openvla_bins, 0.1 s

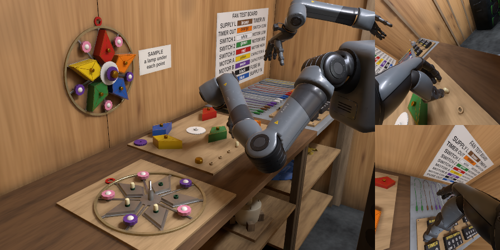R 383 -285 1572, 0 93 36, -30 -34 89, 96, tips 17 -13 122, 29 106 123, 6 107 125, -18 107 121. L 189 29 1350, 9 90 43, -77 33 -55, 24, tips 16 -27 123, 25 -67 125, 6 -67 124, -13 -40 66. Base. Camera 586, 0 -93 -36

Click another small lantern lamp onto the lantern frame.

128 128 128 128 128 128 255 128 128 128 128 128 128 128 128 128 128 128 128 128 134 131 128 128 128 63 128 128 128 128 128 128 128 128 128 128 128 128 128 128 128
